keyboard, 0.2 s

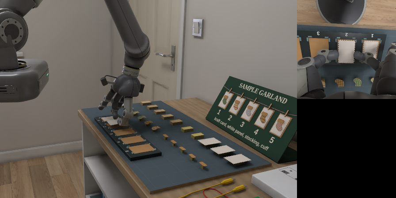R -105 389 1110, -25 97 -4, -41 -7 91, 37, tips 0 -31 158, 30 118 163, 0 29 160, -30 117 163. Base. Camera 427, 1 26 96, 100 -2 0

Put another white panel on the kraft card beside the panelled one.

> f1 s1 x2
